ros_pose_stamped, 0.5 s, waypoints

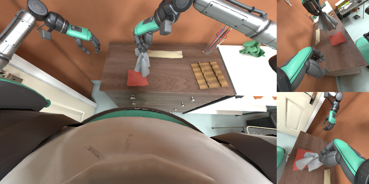R 416 24 402, 1 0 -100, 26 97 1, 0, tips 15 37 124, 21 50 125, 4 48 125, -12 47 122, -27 49 109. L 449 303 332, 0 0 -100, -34 94 0, 31, tips 15 -24 124, 21 -69 126, 4 -70 126, -12 -70 121, -28 -72 109. Base. Head 6 66. Camera 72 6 720, 38 4 -92, 10 -99 0
right_pose: {position: {x: 0.4156, y: 0.0238, z: 0.4025}, orientation: {x: 0.130, y: 0.991, z: 0.002, w: 0.005}}
right_gripper: {position: 0.0000}
right_thumb: {thumb_x: 0.0148, thumb_y: 0.0373, thumb_z: 0.1244}
right_index: {index_x: 0.0212, index_y: 0.0500, index_z: 0.1255}
right_middle: {middle_x: 0.0039, middle_y: 0.0481, middle_z: 0.1251}
right_ring: {ring_x: -0.0124, ring_y: 0.0467, ring_z: 0.1217}
right_little: {little_x: -0.0271, little_y: 0.0489, little_z: 0.1094}
left_pose: {position: {x: 0.4493, y: 0.3031, z: 0.3318}, orientation: {x: 0.170, y: -0.985, z: -0.001, w: 0.002}}
left_gripper: {position: 0.0307}
left_thumb: {thumb_x: 0.0151, thumb_y: -0.0239, thumb_z: 0.1243}
left_index: {index_x: 0.0210, index_y: -0.0695, index_z: 0.1258}
left_middle: {middle_x: 0.0039, middle_y: -0.0698, middle_z: 0.1257}
left_ring: {ring_x: -0.0122, ring_y: -0.0698, ring_z: 0.1214}
left_little: {little_x: -0.0275, little_y: -0.0720, little_z: 0.1089}
base: {forward: 0.0000, left: 0.0000, turn_left: 0.000}
head: {pan: 0.100, tilt: 1.149}

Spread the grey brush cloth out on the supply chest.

right_pose: {position: {x: 0.4247, y: -0.0076, z: 0.4053}, orientation: {x: 0.142, y: 0.990, z: 0.003, w: 0.005}}
right_thumb: {thumb_x: 0.0162, thumb_y: 0.0471, thumb_z: 0.1212}
right_index: {index_x: 0.0203, index_y: 0.0426, index_z: 0.1235}
right_middle: {middle_x: 0.0045, middle_y: 0.0468, middle_z: 0.1239}
right_ring: {ring_x: -0.0125, ring_y: 0.0476, ring_z: 0.1218}
right_little: {little_x: -0.0275, little_y: 0.0497, little_z: 0.1094}
left_pose: {position: {x: 0.4427, y: 0.2906, z: 0.3320}, orientation: {x: 0.175, y: -0.985, z: -0.001, w: 0.002}}
left_gripper: {position: 0.0312}
left_thumb: {thumb_x: 0.0154, thumb_y: -0.0237, thumb_z: 0.1243}
left_index: {index_x: 0.0210, index_y: -0.0694, index_z: 0.1258}
left_middle: {middle_x: 0.0040, middle_y: -0.0699, middle_z: 0.1257}
left_ring: {ring_x: -0.0122, ring_y: -0.0699, ring_z: 0.1213}
left_little: {little_x: -0.0274, little_y: -0.0720, little_z: 0.1089}
base: {forward: 0.0000, left: 0.0002, turn_left: 0.000}
